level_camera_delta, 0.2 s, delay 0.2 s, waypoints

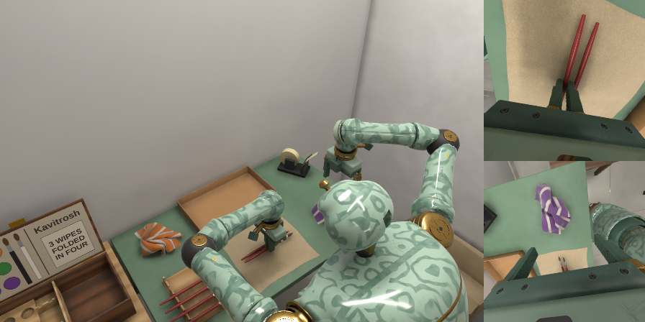R 293 886 945, -1 100 0, 58 0 -82, 110. L 57 1065 830, 1 100 0, -58 0 81, 9. Base. Camera 1087, -2 64 77, 100 4 0

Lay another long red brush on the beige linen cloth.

R500500500500500501500 L500508500500500500499 B500500500
